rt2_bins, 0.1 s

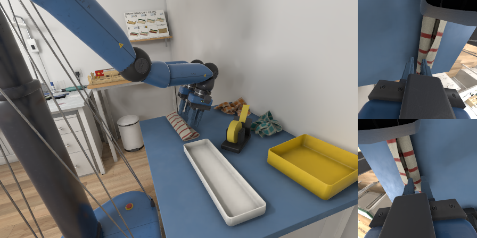R 476 -5 41, -37 -2 -93, 93 5 -37, 21. L 469 131 42, -38 -2 -93, -93 -5 38, 21. Base. Camera 275 -688 397, 18 89 -42, 97 -24 -10

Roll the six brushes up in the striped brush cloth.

0 132 128 128 128 126 128 187 132 129 128 128 125 128 187 128 128 128
